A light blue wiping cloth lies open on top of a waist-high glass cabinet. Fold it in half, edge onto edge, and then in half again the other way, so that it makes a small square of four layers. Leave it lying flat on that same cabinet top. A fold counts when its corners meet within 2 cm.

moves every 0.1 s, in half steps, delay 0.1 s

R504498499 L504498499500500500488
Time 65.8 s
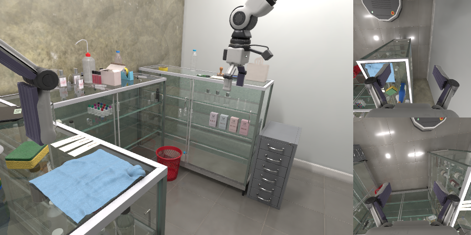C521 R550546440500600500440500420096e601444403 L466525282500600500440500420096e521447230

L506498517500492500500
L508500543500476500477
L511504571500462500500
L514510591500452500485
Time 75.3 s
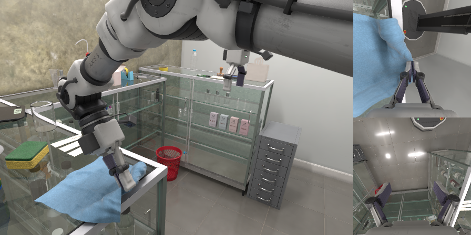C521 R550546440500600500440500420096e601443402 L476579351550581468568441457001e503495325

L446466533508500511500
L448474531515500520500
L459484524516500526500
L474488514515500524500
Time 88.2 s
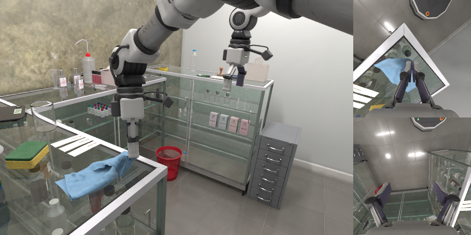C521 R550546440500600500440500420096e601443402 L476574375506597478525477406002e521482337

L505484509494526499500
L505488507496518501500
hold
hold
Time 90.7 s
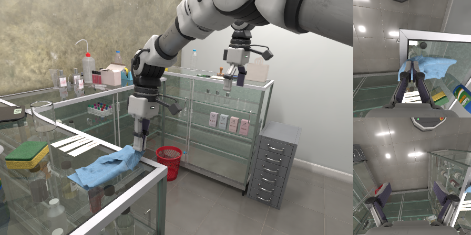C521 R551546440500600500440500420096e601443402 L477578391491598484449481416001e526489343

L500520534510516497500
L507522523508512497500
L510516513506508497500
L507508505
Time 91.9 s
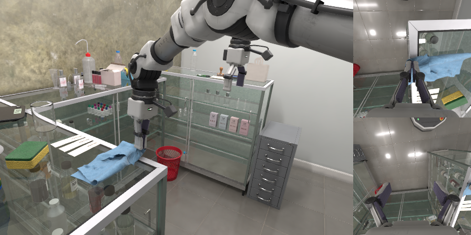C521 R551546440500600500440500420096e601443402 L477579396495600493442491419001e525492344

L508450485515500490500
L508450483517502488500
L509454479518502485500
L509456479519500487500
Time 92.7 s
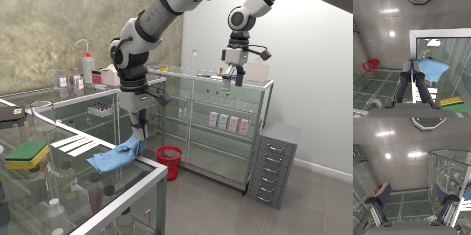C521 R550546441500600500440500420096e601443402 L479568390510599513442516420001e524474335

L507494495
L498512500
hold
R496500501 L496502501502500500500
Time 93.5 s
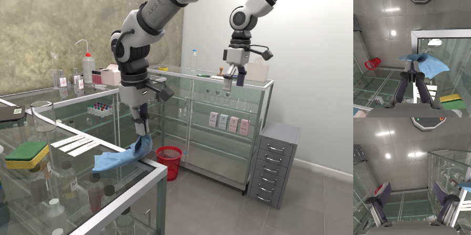C521 R551546440500600500440500420096e601443402 L480565390510599514442517420001e524472334

hold
L500500498
hold
hold
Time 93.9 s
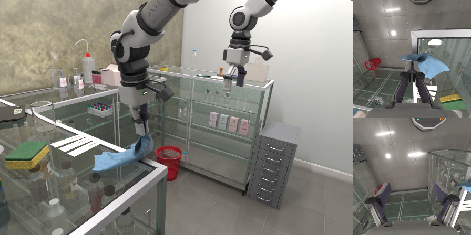C521 R550546441500600500440500420096e601443402 L479566390510599514442517420001e524472334

hold
hold
hold
hold
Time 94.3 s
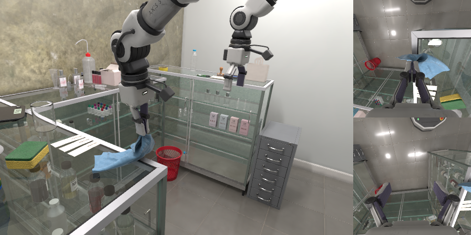C521 R551546440500600500440500420096e601443402 L480566390510599514442517420001e524472334

hold
hold
R496502501495510507486
R488508504487522512472
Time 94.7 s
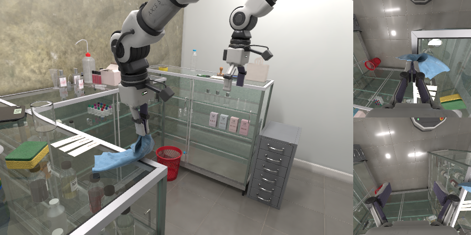C521 R550546441500600500439500420096e601443402 L480566390510599514442517420001e524472334

R481516507478532515500
R473522508474538518474
R468524504472540518500
R468524500470540516483
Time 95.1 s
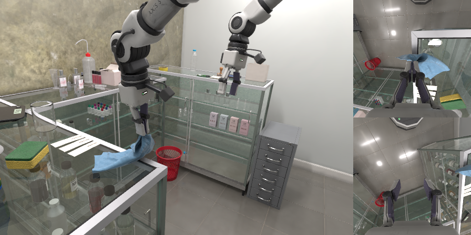C521 R545550442487598485423481439054e602447411 L480566390510599514442517420001e524472334

R465524495468540514500
R465524493465538513500
R462526489465536511500
R460528489463536509500
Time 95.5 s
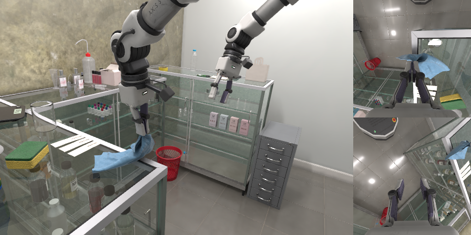C521 R538556442472590468413462470040e602455420 L480566390510599514442517420001e524472334

R458528485461536507500
R455530484460536505500
R455530484458532505500
R457530481458532504500
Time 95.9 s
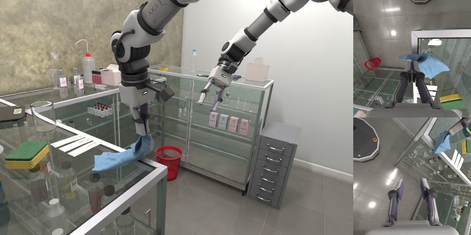C521 R527563439457576451411455509040e596468428 L480566390510599514442517420001e524472334

R455532480456530502500
R452534474456528500500
R450536470454526500500
R447536465453524498500
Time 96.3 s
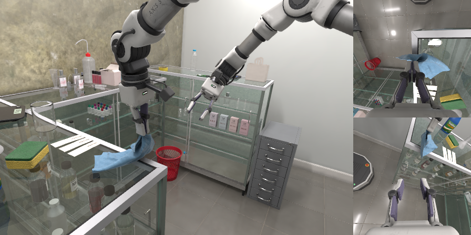C521 R518569436447561441415462536040e591478430 L480566390510599514442517420001e524472334

R442538459451522496500
R439538454451520496500
R439538452453518496500
R441536453457516494500
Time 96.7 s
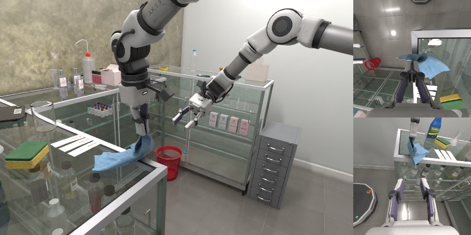C521 R506578428439541432421482559040e582496429 L480566390510599514442517420001e524472334

R452528458463512495500
R468520468473508497500
R485510482486504500500
R497502490
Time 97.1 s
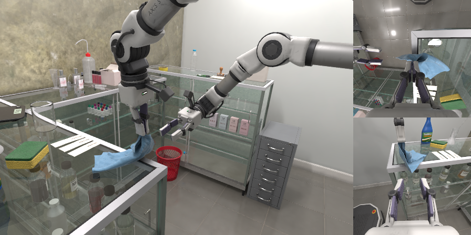C521 R497583422436527428425499567040e576511426 L480566390510599514442517420001e524472334

hold
hold
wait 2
R501496496
hold
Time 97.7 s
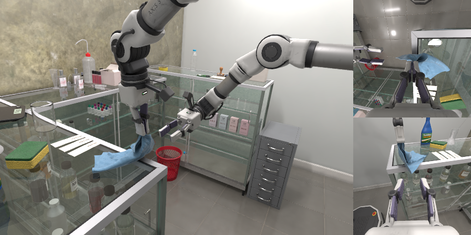C521 R497584421435526428426500567040e576513425 L480566390510599514442517420001e524472334

hold
R503498496
hold
hold
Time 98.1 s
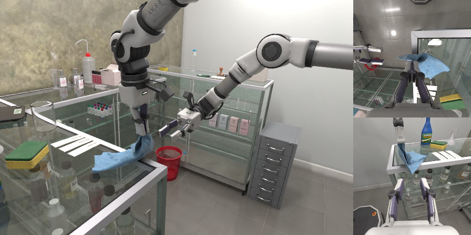C521 R497584421435526428426500567040e575512425 L480566390510599514442517420001e524472334

R499498496503498508500
R497500494508494515500
R495504491511490523500
R492504489514488526500
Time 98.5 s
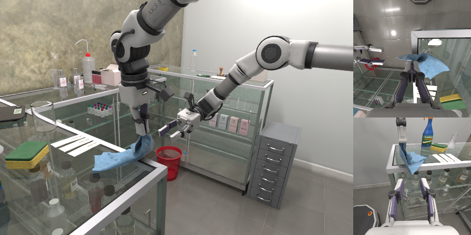C521 R496584420436524427424492565040e575514425 L480566390510599514442517420001e524472334

R490506485514488528500
R489504481514488530500
R487504479514490530500
R487502478514492530500
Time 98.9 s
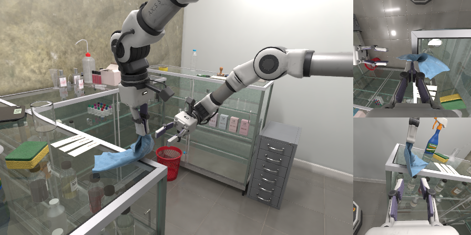C521 R493585418438518424423469556040e574521423 L480566390510599514442517420001e524472334

R485502476514492530500
R484502474514492528488
R485502476511494525500
R487502478509496521500
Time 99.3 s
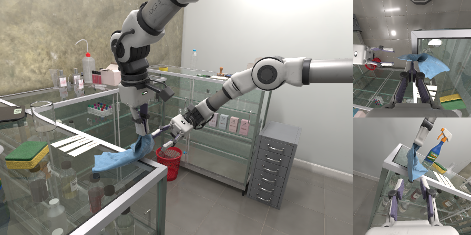C521 R490586413440513421428448547036e573528420 L480566390510599514442517420001e524472334

R491500479508498515500
R494498483506498511500
hold
hold
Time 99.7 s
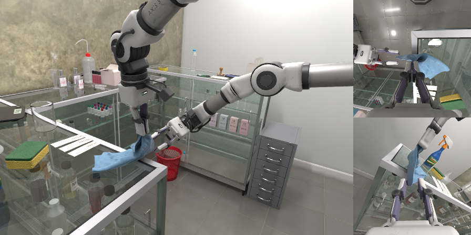C521 R487587410440510421433439542028e572532418 L480566390510599514442517420001e524472334

hold
R504498497500500500486
hold
hold
hold
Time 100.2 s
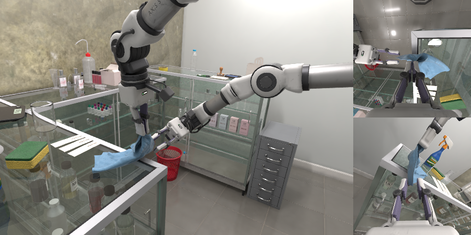C521 R487587410440510421433439543015e572533418 L480566390510599514442517420001e524472334

R503496496500500500486
hold
hold
R504496497
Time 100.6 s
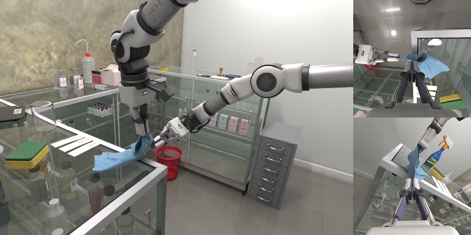C521 R487587410440510421433439543002e572533418 L480566390510599514442517420001e524472334

hold
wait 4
R505496495
hold
R506496497
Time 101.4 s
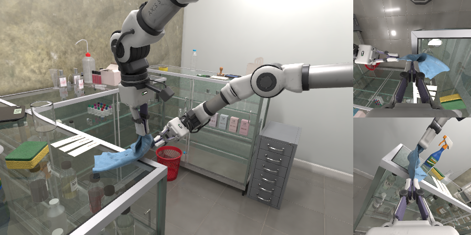C521 R487587410440510421433439543002e572533418 L480566390510599514442517420001e524472334

hold
hold
hold
R504496487509500505500 L504502485498498500500
R505496477517500510500 L509506473498496500500
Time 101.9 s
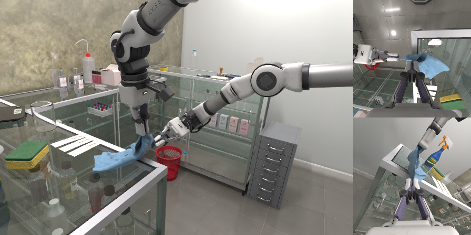C521 R487587410440510421433439542002e572532418 L480566390510599514442517420001e524472334

R504492469524500513500 L511508460496492503500
R505492465528500514500 L512508454495490505500
R505492465530498516500 L512508454495492505500
R506492467528498514500 L513508458494492503500
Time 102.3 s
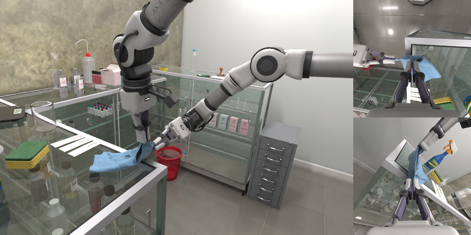C521 R488586404438518424441426531002e569521416 L481568382507599512447514417001e526468332

R503494473522498511500 L510508466496492503500
R502496482515498508500 L507506475496494501512
R503498490 L504500487498498500500
L501494496498500500524
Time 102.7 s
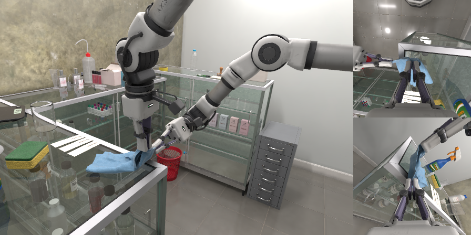C521 R488585399437524426446418519002e567513413 L483570375505599509450511414009e527465330

L502492498
L502486498
R504498497502500500500 L496470501498492502500
L484456504496484503500
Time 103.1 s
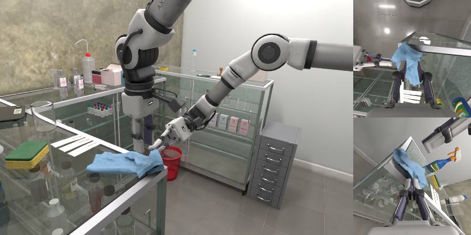C521 R488585399438524426446418519002e567513413 L483567375505600509451510414027e527464330

L471464508494476503500
L457478512495470505500
L448492515497468506500
L444498516499466506500
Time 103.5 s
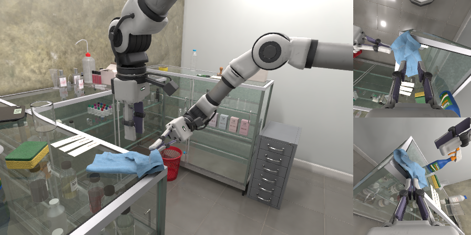C521 R488585399437525426446418518002e567512413 L474561378500600505470505405027e524466329

L441502514499466508500
L440502516499466510500
L440508518501466508500
L440518520503466508500
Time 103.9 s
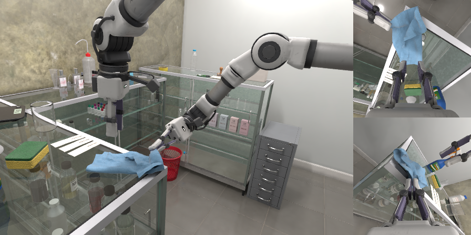C521 R488585399437525426446418518002e567512413 L462562381495600504491503400027e519472330

L442534520505468507500
L448546519507474507500
L461544513507480505500
L475532509507486505500
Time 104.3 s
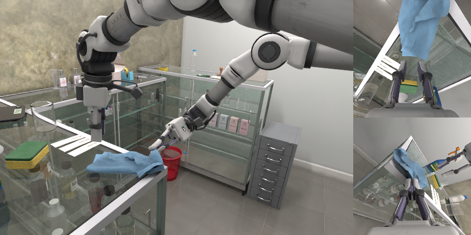C521 R488585399437525426446418518002e567512412 L449570386490599505514507401027e510490331

L490516503
hold
L504498497500500502500
hold
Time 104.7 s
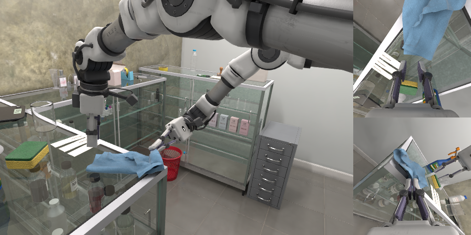C521 R488585399438525426446418518002e567512412 L447573387488599507517509402027e509493331

hold
hold
hold
R502498500 L508498497
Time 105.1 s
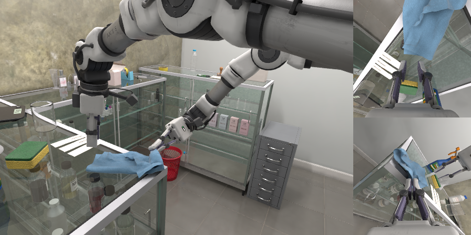C521 R488585399438525426446418518002e567512413 L447573387488599507517509402027e509493331

hold
hold
R502498498
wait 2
L524494485500498498500
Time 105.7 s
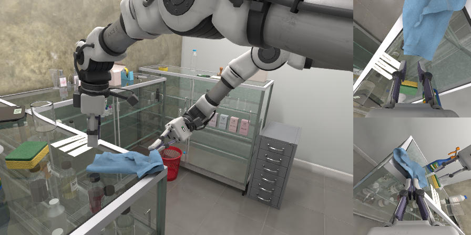C521 R488585399438525426446418518002e567512413 L448573387488599507517509402027e510493331

L549490471499494496500
R504496497500500502500 L571486458499492494500
L583488453499492492500
L588496450499492492500
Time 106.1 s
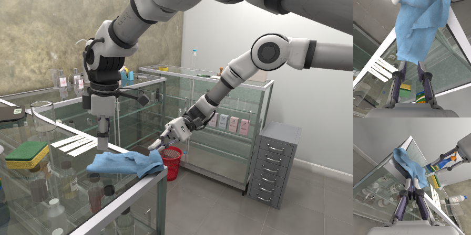C521 R488585399438524426446418518002e567512413 L458571381490599506521508403027e514481330

R502498500 L588502450501490492500
L581510453501490492500
L573514458501492492500
L558516468499494492500
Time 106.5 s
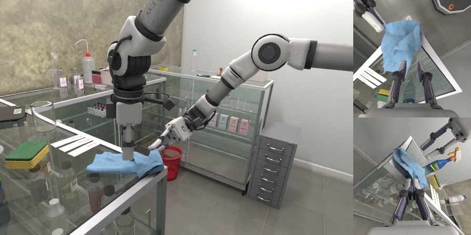C521 R488585399437524426446418519002e567513413 L475572371495600507528508404027e523467329

L544512478499496494500
L525508489
hold
hold
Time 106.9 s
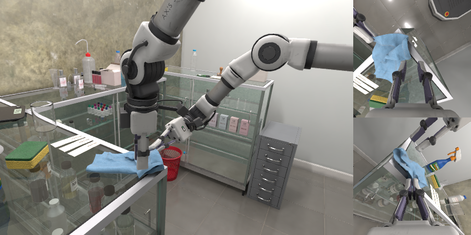C521 R488585399437524426446418519002e567513413 L482575367497600506531507405027e527463329

hold
L502498498
hold
L502506500
L500524502498500498500
